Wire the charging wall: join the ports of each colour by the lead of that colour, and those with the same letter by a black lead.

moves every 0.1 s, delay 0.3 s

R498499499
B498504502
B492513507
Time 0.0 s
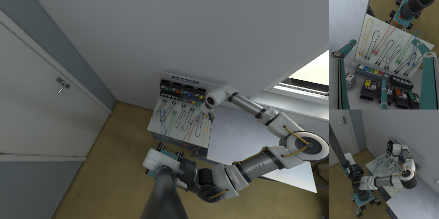C566 R576703326500600500409500542175t500404700i583548700m417548700e630607260

B483526514
B475538521
B469547526
B467550528
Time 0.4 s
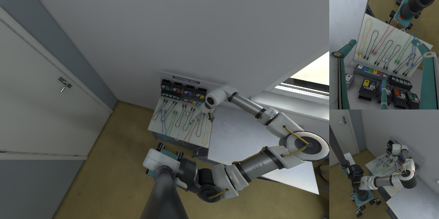C565 R574703327499600500409499542175t500404700i583548700m417548700e628607261

B467550528
B469545526
B474536522
B482525516
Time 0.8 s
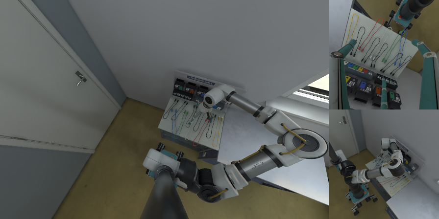C566 R574703327500600500409500542175t500404700i583548700m417548700e628606262

B491513508
hold
R506500498
hold
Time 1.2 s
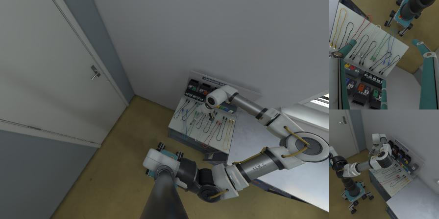C566 R579702325501600500409501542175t500404700i583548700m417548700e636607258

hold
hold
hold
hold
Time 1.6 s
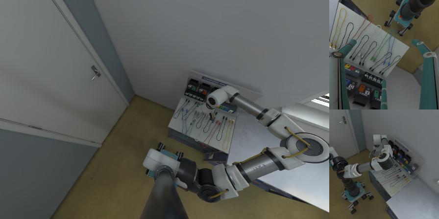C566 R577703326499600500409499542175t500404700i583548700m417548700e631607259

hold
hold
hold
R499499499t500506499i495497499m505497499 B500500500
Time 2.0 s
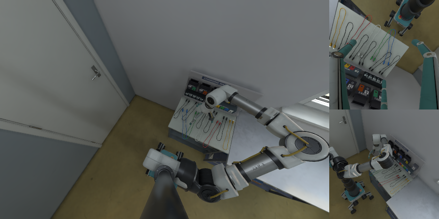C566 R576703326500600500409500542175t500404700i583548700m417548700e630607260

Rt500515502i485492503m514492503
Rt500533507i471483507m529483507
Rt500533505i471483505m529484505
Rt500532502i471483503m529483503
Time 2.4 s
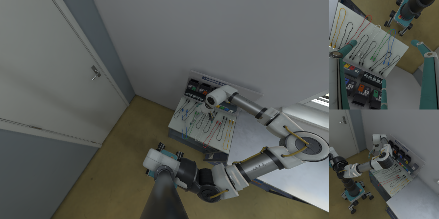C566 R576703326500600500409500542170t500409699i579546700m421546700e630607260

Rt500522499i471484500m529483500
Rt500518497i472484497m528484497
Rt500513496i472484495m528484495
Rt500511496i479488495m521488495
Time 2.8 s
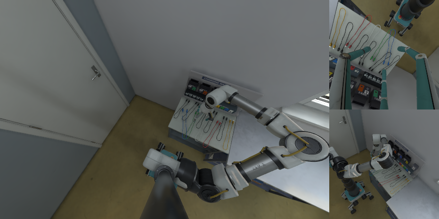C566 R576703326500600500409500542074t500455705i537521706m463521706e630607260

hold
Ri495497498
Rm502499499
hold
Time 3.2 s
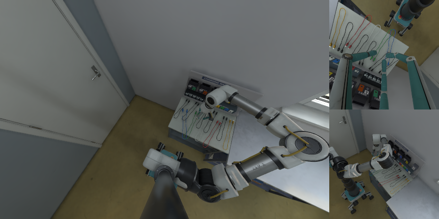C566 R576703326500600500409500542021t500470700i508505701m491505701e630607260

hold
hold
hold
R497498499
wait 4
R498499499
R495500499500499501500
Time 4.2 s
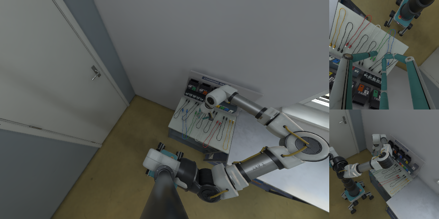C566 R575702326500600500409500542016t500471700i506503699m494503700e630606260

R491501499500498503500
R485503498499496507500
R479505498499494510500
R473506497499492513500
R467506497500490517500e512521499
R462505497501489520500
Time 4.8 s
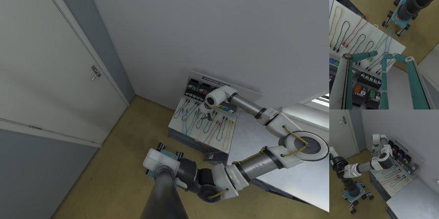C566 R571704326493600499408494538016t500471700i506503699m494503700e632609261

R459503497502489523500
R456499498504489525500e518535496
R455495500506489528500e518538494
R455491502508490530500e518541492
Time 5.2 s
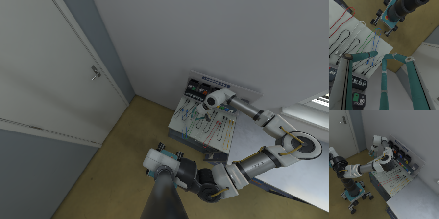C566 R560705325475597497407477528016t500471700i506503699m494503700e634614261

R458487505509491532500e518544490
R463483510512494532500e518548487
R470479515514497532500e518550483
R477477520516502532500e517552479
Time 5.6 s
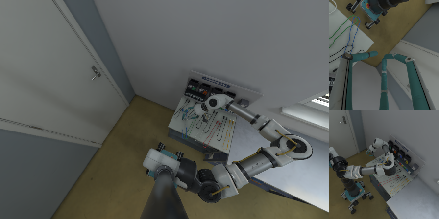C566 R543703325446584499417447514016t500471700i506503699m494503700e640626261

R488477524518506530500e516552474
R499479530519510528500e514553470
R512483535519514525500e512549467
R525490539519519521500e509549465
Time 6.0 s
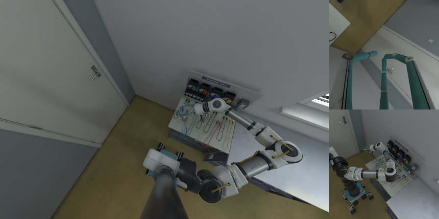C566 R531693332416554511446416499016t500471700i506503699m494503700e646645255

R539495545519525517500e507545462
R553500552518531511500e505542461
R565504558515537505500e502537465
R572506560510539499500e500530473
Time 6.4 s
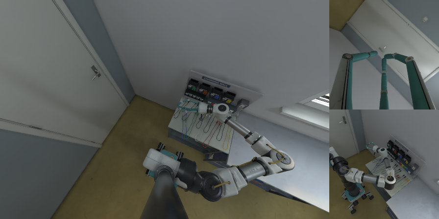C566 R535687345410529533466407488016t500471700i506503699m494503700e648657248

R571508556505539494500e499523482
R567509548499536491500e498518490
R560511538494532490500e498515496
R553515527490528489500e497513501
